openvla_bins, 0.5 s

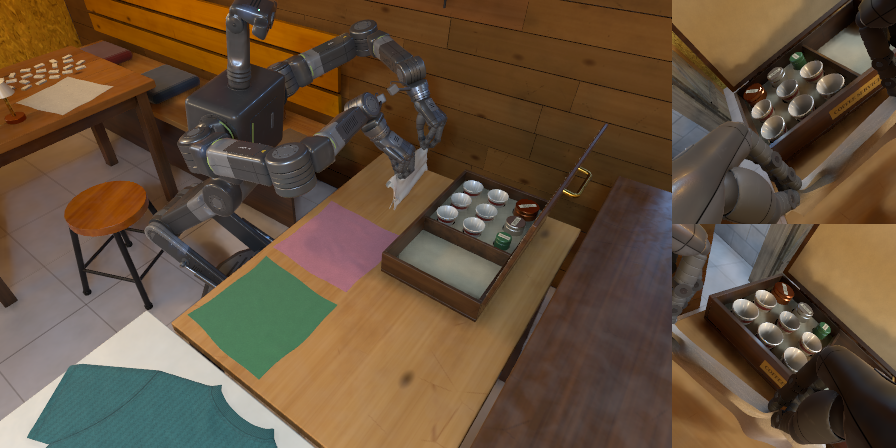R 182 -148 1294, 7 68 73, 92 23 -30, 0, tips 12 40 125, 22 51 126, 1 52 125, -10 43 56, -22 42 51. L 275 -242 1397, -4 79 61, -70 -46 54, 0, tips 15 -37 125, 24 -47 125, 8 -50 125, -10 -43 56, -22 -42 51. Base. Camera 899, -2 -75 -67

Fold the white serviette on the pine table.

115 144 155 125 130 126 0 128 128 128 128 128 128 128 128 128 128 128 128 128 128 128 114 143 154 126 130 126 1 128 128 128 128 128 128 128 128 128 128 128 128 128 128 128 128 128 128
